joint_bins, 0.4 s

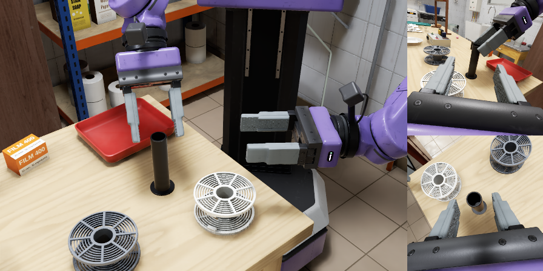R joints 123 44 49 106 65 44 40, 619 -161 104, 61 21 -77, 33 -95 0, 55. L joints 91 28 58 73 59 -56 62, 613 -19 101, 17 -98 2, -99 -17 0, 65. Torso joints 653. Camera 1188 -20 539, -79 -10 -61, -12 99 -1

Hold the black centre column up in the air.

123 124 129 122 127 125 130 149 128 128 128 127 128 128 128 176 128
